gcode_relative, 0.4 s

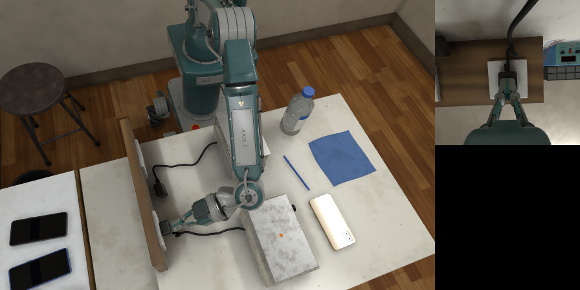R 641 -271 93, 0 -90 -44, 100 0 0, 0. Base. Camera 820 -276 838, -43 21 -88, 32 94 7

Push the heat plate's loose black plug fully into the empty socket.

G91 G1 X1.7 Y23.1 Z19.5 A7.5 B0.2 C-0.4 S38.6
M100 (base) -0.2 -1.0 0.0
